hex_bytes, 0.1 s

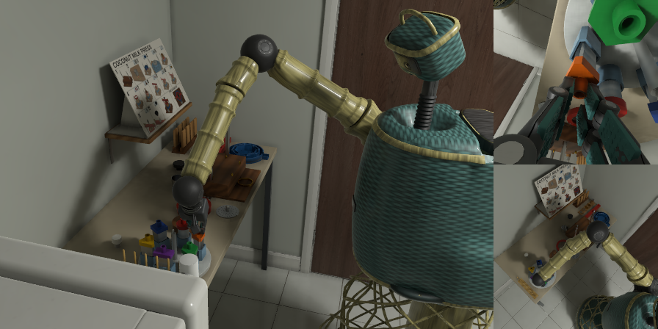R -134 875 1262, 7 85 52, -99 -1 15, 15. Camera 1005, 1 46 89, 100 -2 0

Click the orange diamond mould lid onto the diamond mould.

7F67FF7DD800800800ED0
